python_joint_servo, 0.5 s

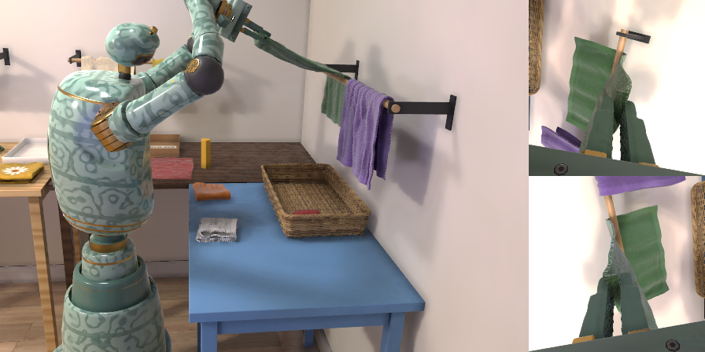R joints 131 29 -59 103 119 -140 27, 491 -138 620, 90 0 -45, -45 1 -90, 9. L joints 131 22 -60 100 118 -141 29, 494 97 617, 90 0 -45, 45 -1 90, 9. Torso joints 297. Base. Camera 253 -1606 715, 16 93 -33, 99 -16 4
right.servo_j([2.286, 0.501, -1.023, 1.793, 2.083, -2.450, 0.465])
right.gripper.move(0.009)
left.servo_j([2.288, 0.389, -1.042, 1.743, 2.056, -2.466, 0.513])
left.gripper.move(0.009)
torso.move(0.297)
base.move(0.000, 0.000, 0.000)

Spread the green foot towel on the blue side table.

right.servo_j([2.353, 0.477, -1.058, 1.677, 2.204, -2.469, 0.448])
right.gripper.move(0.006)
left.servo_j([2.346, 0.370, -1.061, 1.629, 2.172, -2.481, 0.487])
left.gripper.move(0.006)
